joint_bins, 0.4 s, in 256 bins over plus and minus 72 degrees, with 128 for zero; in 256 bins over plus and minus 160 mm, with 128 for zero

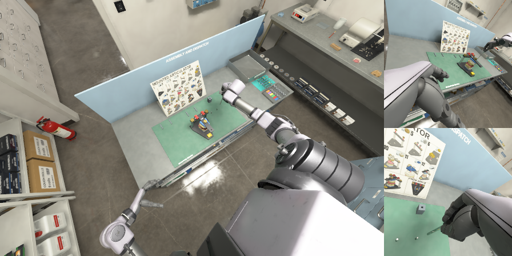R joints -2 44 77 18 -51 48, 434 -649 199, 0 0 -100, 71 -70 0, 7, tips 15 36 124, 21 57 125, 5 60 125, -12 43 56, -28 40 51. L joints -14 6 120 60 -90 8, 298 94 245, -50 -67 -55, -86 47 21, 96, tips 15 12 123, 26 -105 124, 5 -106 125, -16 -106 122, -40 -102 103. Torso joints 752. Base. Head -48 66. Camera 200 -44 962, 27 -30 -91, -74 -67 0

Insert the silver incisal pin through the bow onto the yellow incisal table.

129 128 128 128 128 128 0 128 128 128 128 128 128 128 128 128 128 128 128 128 128 128 129 128 128 128 128 128 255 128 128 128 128 128 128 128 128 128 128 128 128 128 128 128 128 88 128 128 128 128
